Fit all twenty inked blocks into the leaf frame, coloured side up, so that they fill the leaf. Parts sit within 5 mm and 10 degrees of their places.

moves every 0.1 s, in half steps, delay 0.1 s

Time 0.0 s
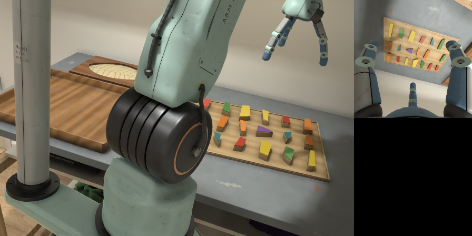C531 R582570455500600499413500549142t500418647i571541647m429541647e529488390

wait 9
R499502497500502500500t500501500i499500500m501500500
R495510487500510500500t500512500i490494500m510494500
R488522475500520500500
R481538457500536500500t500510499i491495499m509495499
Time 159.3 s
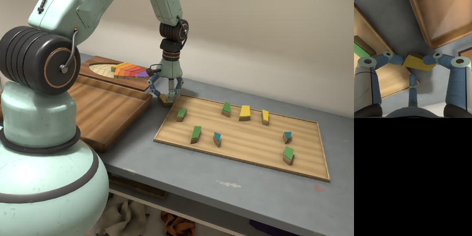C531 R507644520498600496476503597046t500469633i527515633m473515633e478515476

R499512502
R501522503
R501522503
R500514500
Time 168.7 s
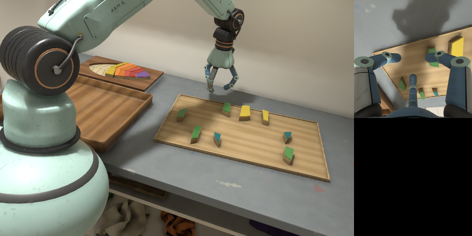C531 R557632523499600500538500407056t500464638i531518638m469518638e500531471

R602520466498570499500
R588536471498562499500
R568538476499548497500
R546530483499532497500
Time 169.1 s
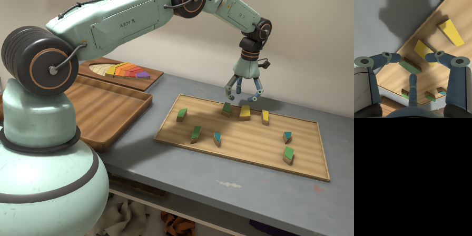C531 R576638517499600499492499400056t500464638i531518638m469518638e511547468

R525522493501518498500
R512518496
R504514498
R500510500
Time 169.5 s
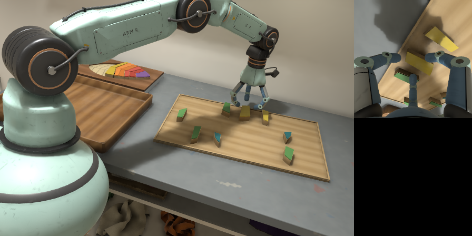C531 R580642515499600499484499401056t500464638i531518638m469518638e513553467

hold
hold
R500500500500502500500
R500500500
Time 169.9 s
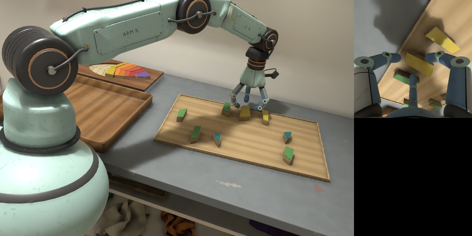C531 R580643515500600500484499401056t500464638i531518638m469518638e513553467

hold
R500502500t500502498i496498495m504497495
R500510500t500505495
R499520502i496498496m504497496
R499520502i496498499m504498499
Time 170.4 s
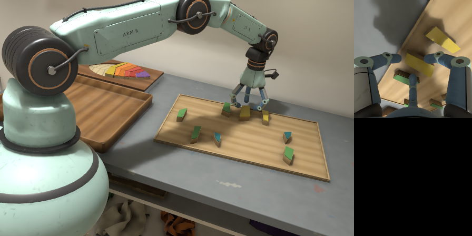C531 R580644515499600499484499401048t500468634i528516633m472516633e513554468

R500514500
Rt500501500i495497500m505498500
R500502500t500502500i495497500m505497500
Rt500503500i495497500m505497500
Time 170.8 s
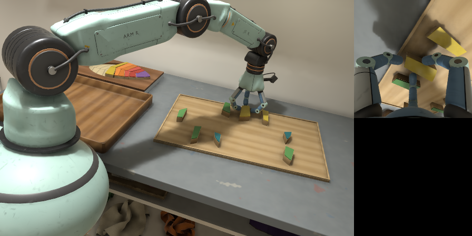C531 R579647516499600499484499401041t500469633i524514633m477514633e513555468

Ri495497500m505497500
Rt500506500i499500499m500500499
Rm500501499
Rt500505500
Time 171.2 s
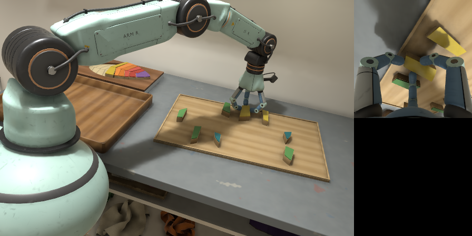C531 R579646516500600500484499401035t500474633i522512634m478512633e513555468

Rt500500499i495497498m505498498
Rt500501498i492495497m508495497
Rm509495496
Ri492497496
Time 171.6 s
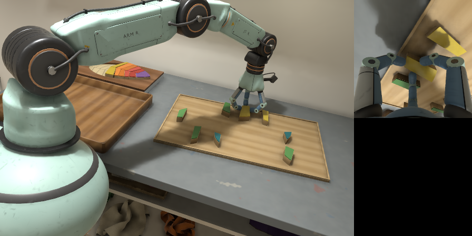C531 R579647515500600499484499401033t500475632i522511633m478511633e513555468

R500492500m508498496
R500482500i492498497
R500470500
R497460501
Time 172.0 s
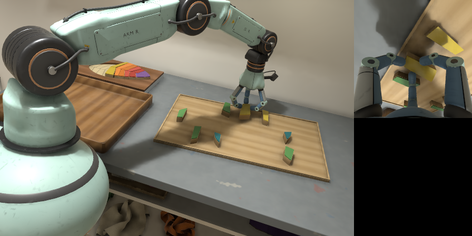C531 R579643516500600500484499401033t500475632i522511633m478511633e513553468

R483452510500490500500i492498496
R463452518500478500500m509499497
R438450530497464501500
R417452540497452501500
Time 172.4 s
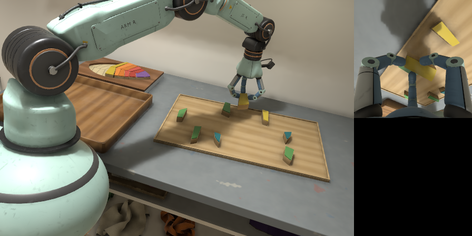C531 R572633519500600499499499400033t500475632i522511634m478511633e508541469

R401458548499442502500
R396468552499440502500
R393480552499438502500
R394494551499438502500
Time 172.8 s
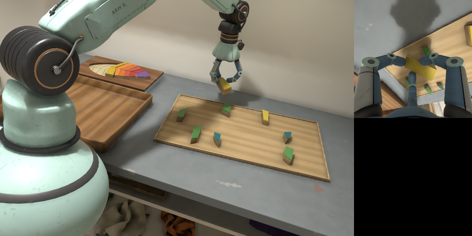C531 R550626530500600498542499409033t500475632i522511634m478511633e495528474

R393500552501436503500i491498496
R395500554501438503500m509499496
R393500552499438502500
R393498552499438502500
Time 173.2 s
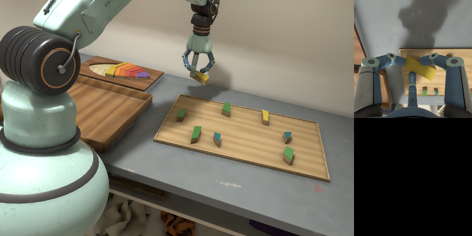C531 R527626541500600498579499439033t500475632i522511634m478511633e483523479

R391500551501438503500
R394500551501438503500
R393500552501438503500
R393500552501438503500
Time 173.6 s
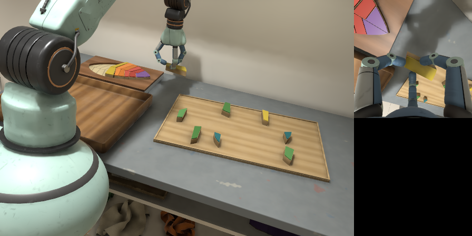C531 R503626553500600498598500482033t500475632i522511634m478511633e472522484

R391500551501438503500
R391500551501438503500t500501500
R393500552501436503500
R393500552501436503500
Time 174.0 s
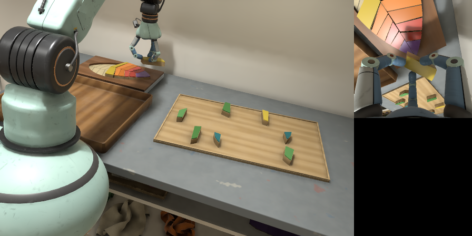C531 R480626564499600497596502530033t500475632i522511634m478511633e462525490

R393500552501438503500
R394504551501440503500i491499495
R405518546501444503500
R418534538501452503500m509499495
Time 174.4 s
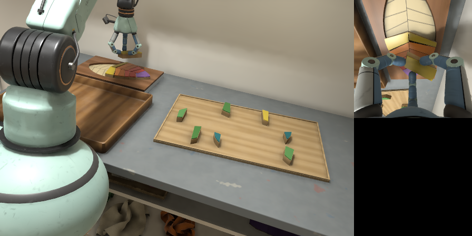C531 R458627575499600496573503568033t500475632i522511633m478511634e451534496

R436536529502464501500
R456526521502476501500
R478520511502486501500
R489518505
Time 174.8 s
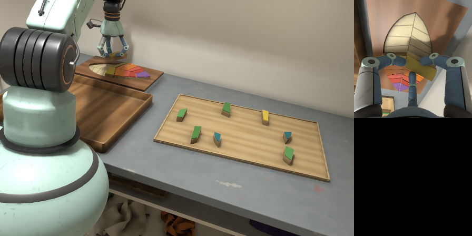C531 R448633580499600496557504582033t500475632i522511633m478511633e446542500

R498514503500498500500
R499508502
R500504500
hold
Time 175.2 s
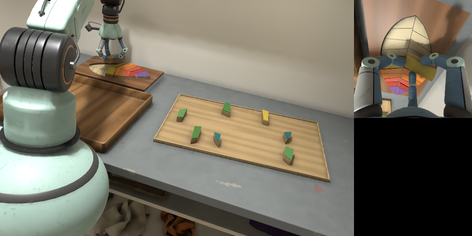C531 R447636580499600496556504582033t500475632i522511633m478511633e445544500

hold
R500514500504498501500
R501528498
R505522496504498501500
R506510495
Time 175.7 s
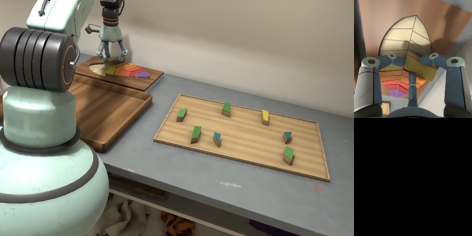C531 R447639580499600498556502583033t500475632i522511633m478511633e446543500

R503506495
R501508498
R500510500
R500508500
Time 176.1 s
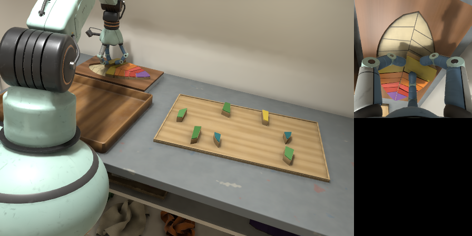C531 R448641579498600499555501583033t500475632i522511633m478511633e446543500

R502506501496500502500
R502502504492500504500
hold
hold
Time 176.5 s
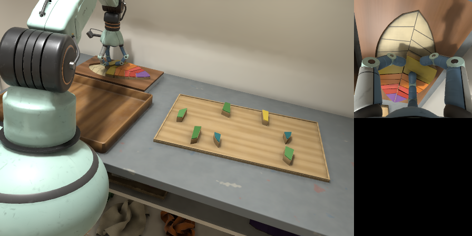C531 R448642579497600496555505583033t500475632i522511633m478511633e447547501

hold
R498500499499500502500i495499498m505500498
R500500500t500501500i499500500m501500500
R500500500500500500500t500498500i502501500m498501500
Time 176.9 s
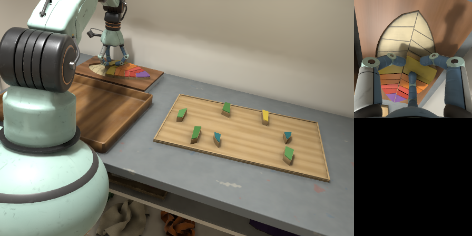C531 R448642579496600495555506583033t500475632i522511633m478511633e447548501

Rt500495500i504502500m496502500
R500500500
Ri503502500m497503500
Ri501502499
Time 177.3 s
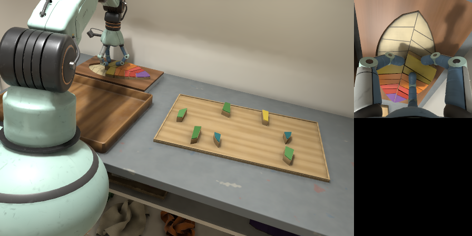C531 R448642579496600496555506583041t500471632i525513633m475513633e447548501

hold
Rm499501500
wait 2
R500486500t500501500i500499500m501500500
R504472498
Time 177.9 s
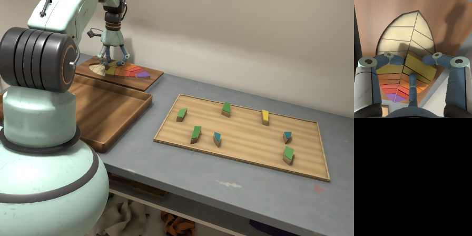C531 R448641579496600496555506583043t500470632i526515633m474515633e447547501

R520462489500498500500i499500500
R539462478500496500500i499500500
R563470466500496500500
R585482454500494500500
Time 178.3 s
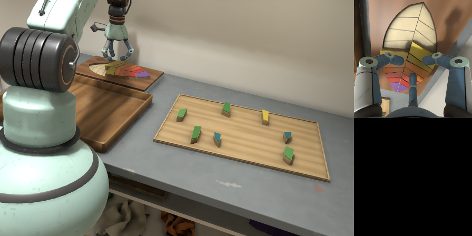C531 R456634575496600496553505584042t500471632i525514632m475515633e451538498

R601490446501492498500
R606496442501492498500
R609500441500492500500
R609500441500490500500
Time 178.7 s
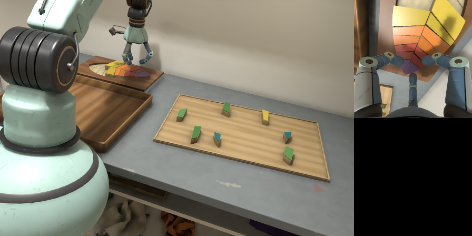C531 R479632563496600497548504588042t500471632i525514632m475515633e462528491

R609500441499490497500
R609500441499492497500
R610500440501492498500
R607500440501492498500
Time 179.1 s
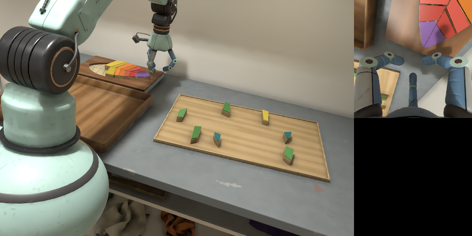C531 R502632550497600498542503591042t500471632i525514632m475515633e473523485

R607500440498492499500
R610500440498490499500
R610500440501490498500
R610500440501492498500
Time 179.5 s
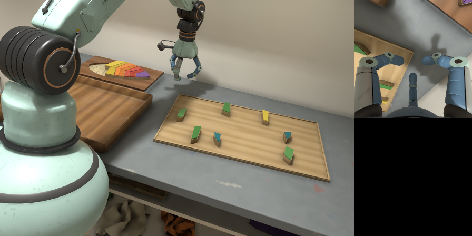C531 R526632537497600498536503593042t500471632i525514632m475515633e485523478

R610500440501492498500
R609500441499492497500
R610500440499492497500
R608500439501490498500
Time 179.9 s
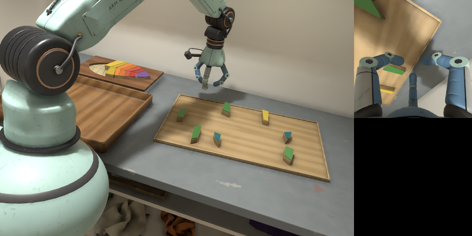C531 R549632524498600498530503595042t500471632i525514632m475515633e496527472

R607500440501490498500
R610500440499492497500
R609502441499492497500
R607504440501492498500
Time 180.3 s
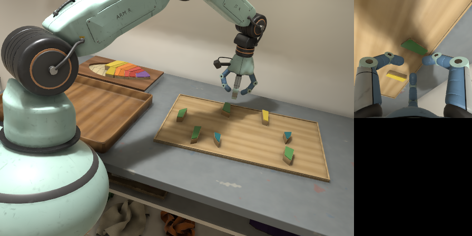C531 R573632511499600498523502597042t500471632i525514632m475515633e508536465

R596520445501492498500
R582536455501494498500
R563536466501494498500
R543528476
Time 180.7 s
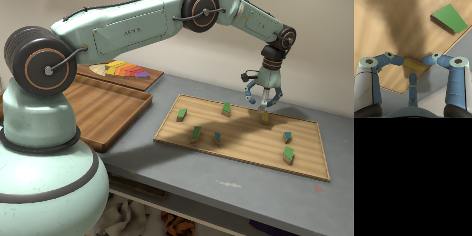C531 R591638501499600499518501598042t500471632i525514632m475515633e519553459

R524522487
R511520495
R504514498
R502510501
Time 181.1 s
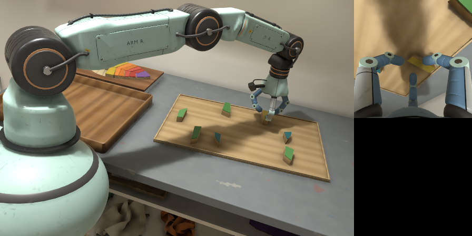C531 R594642499499600499518501598042t500471632i525514632m475515633e521560458

R500504500
hold
hold
hold
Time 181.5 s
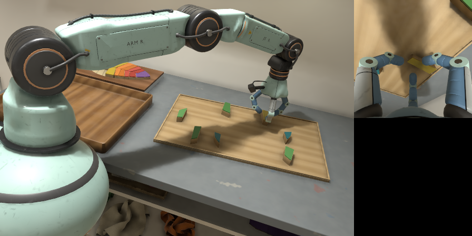C531 R594643499499600499518501598042t500471632i525514632m475515633e521560458

R501510503500498500500t500505501i496498500m504497500
R501522503
R502522501i496498500m505497500
R500514500t500503500i496498500m505498500
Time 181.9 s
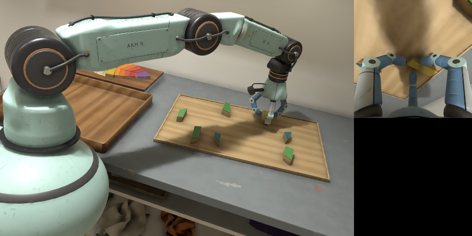C531 R594646499499600499517501599033t500476633i522512632m479512633e521564458

R500506500t500503500i496498500m505498500
Rt500503500i496498500m505497500
Rt500503500i496497500m505497500
Rt500504500i496497500m505497500
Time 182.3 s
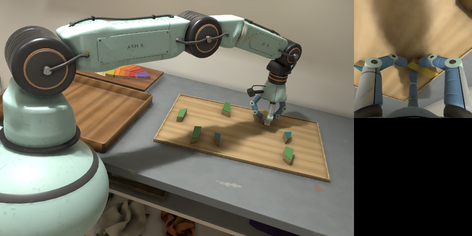C531 R594647499499600499517501599023t500479633i517510633m484509633e521564458

Rt500504500i496497500m505497500
Rt500500499i499500499m501499499
Rt500501498i496499497m504498497
Rt500503496i493497495m507497494
Rt500503498m507497495
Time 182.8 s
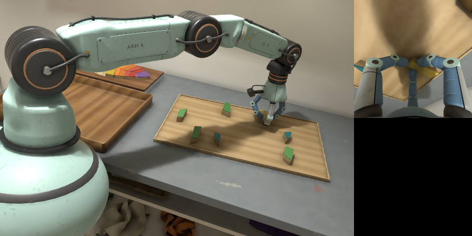C531 R594647499499600499517501599020t500481632i517509633m485508633e521564458

hold
Rm507498496
R500492500
R500482500
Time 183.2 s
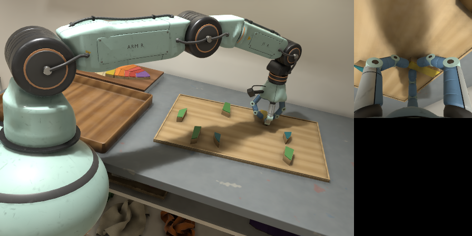C531 R594647499499600499517501599019t500482631i517508633m485507633e521564458

R500468500t500501500i493499496
R497460501
R481454506500498500500
R460450516
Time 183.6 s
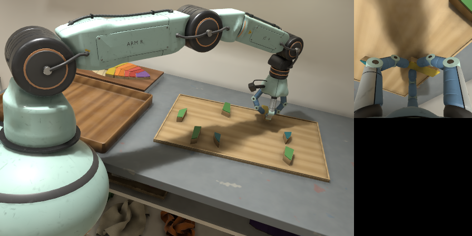C531 R594640499499600500517501599019t500482632i517508632m485507633e520555459

R435448528i492499496m508499496
R413452537500498500500
R397458543
R390466543499498502500i493499496
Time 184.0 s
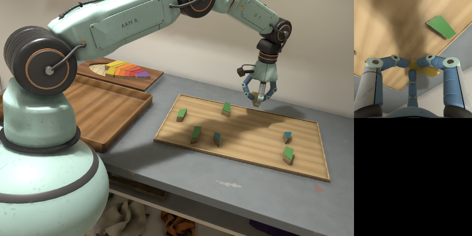C531 R578629506500600500515500599019t500482632i516508632m485507633e509532463

R389482545499496502500
R388494546499496502500
R388500546
R389500545499498502500i492499496
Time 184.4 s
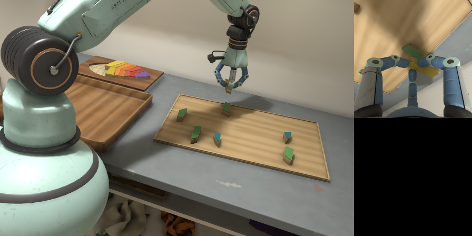C531 R554626515500600499513501599019t500482632i517508632m485507633e495520467

R386498545499496502500
R388498546t500500501
R389500545502498501500
R389500545502496501500
